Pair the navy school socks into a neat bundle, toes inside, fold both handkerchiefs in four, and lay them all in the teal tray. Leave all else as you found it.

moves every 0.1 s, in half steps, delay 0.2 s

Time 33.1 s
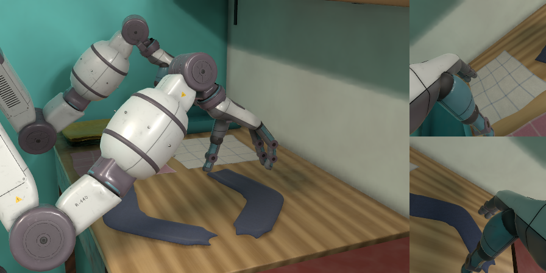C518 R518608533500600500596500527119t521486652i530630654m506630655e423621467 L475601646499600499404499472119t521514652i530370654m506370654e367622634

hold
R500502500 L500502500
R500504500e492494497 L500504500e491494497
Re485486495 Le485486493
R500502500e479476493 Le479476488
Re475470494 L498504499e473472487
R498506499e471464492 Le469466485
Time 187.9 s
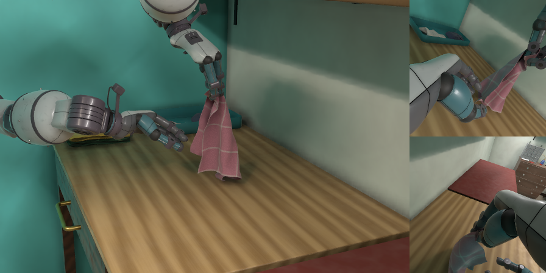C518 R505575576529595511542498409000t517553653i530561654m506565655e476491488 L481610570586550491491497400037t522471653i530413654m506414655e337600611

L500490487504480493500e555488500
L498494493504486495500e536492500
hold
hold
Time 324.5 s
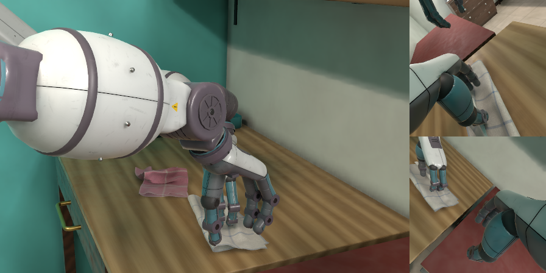C518 R512604447500600500579500562062t521517654i530599655m506599654e415516353 L507633516499600501478499598062t521483653i530401655m506401655e406576595

L497516501
L499516502
L499516502
hold
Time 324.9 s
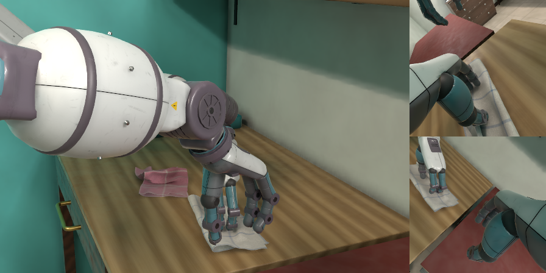C518 R511603447500600500579500562062t521517654i530599655m506599654e415515353 L507635516499600501478499598062t521483653i530401655m506401654e406576594

hold
hold
Lt501500500
L500516500t501494500i500503500m500503500
L501516498i500505500m500505500
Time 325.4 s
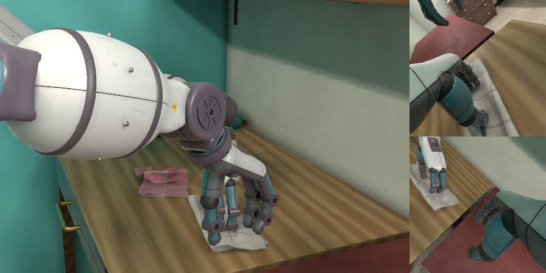C518 R511604447500600500579500562062t521517654i530599655m506599654e415516353 L507635516500600500478500597062t521484653i530401655m506401654e406577594

L501516496
Lt500495500i500505500m500504500
L500514500t500495500i500505500m500504500
Lm500504500
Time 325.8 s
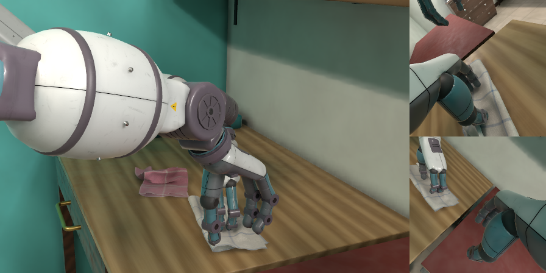C518 R511604447500600500579500562062t521517654i530599655m506599654e415516353 L507635515499600500478500597057t521482653i530404654m506405654e406577594

L500514500t500495500i500505500m500504500
Lm500504500
Lt500495500i500505500m500504500
L499514502t501495500i500505500m500504500
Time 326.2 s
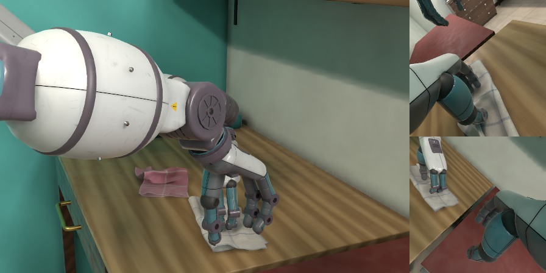C518 R511603447500600500579500562062t521517654i530599655m506599654e415516353 L507635515499600500478500597051t521479653i530406655m506410654e407577593

L500514500t501495500m500504500
Lt501495500i500506500m500504501
L500514500t500494500m500504501
Li500506500m500505500
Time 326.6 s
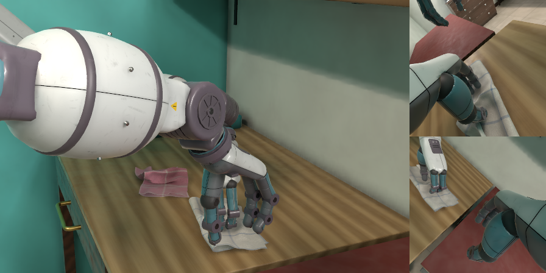C518 R511603447500600500579500562062t521517654i530599655m506599654e415516353 L507635515499600500478500597045t521476653i530408655m506415654e407577593

Lt500494500i500507500m500506500
L499514502t500494500i500507500m500506500
L500514500t500494500i500508500m500505500
Lt500494500i500509499m500506500
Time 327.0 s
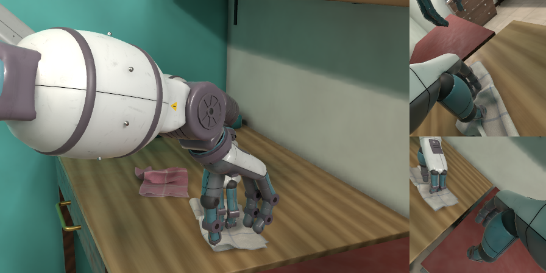C518 R511603447500600500579500562062t521517654i530599655m506599654e415516353 L507635514499600500478500597036t521472654i529411655m506421655e407577593

Lt500494500i500510499m500506500
L501514504t500494500i500510499m500506500
L500514500t500494500i500507500m500506500
L501514498t500493500i500506500m500506500
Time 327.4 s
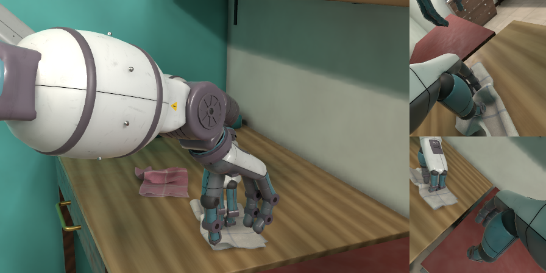C518 R511603447500600500579500562062t521517654i530599655m506599654e415515353 L507635514499600500478500597022t521465654i529418655m506428655e407576593

L501514496t500498499i500507499m500506499
Li500507499m500506499
Li500507500m500504500
L499512502i500505500
